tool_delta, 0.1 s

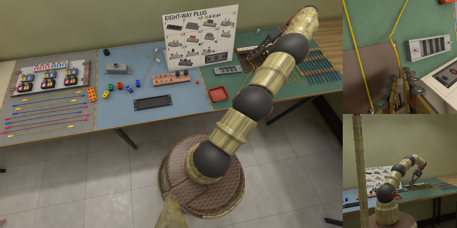R 483 681 692, -57 81 -12, -82 -57 1, 9. Base. Camera 737, 0 91 42, 100 0 0

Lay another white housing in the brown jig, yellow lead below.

R500507493515501488498 B500500500
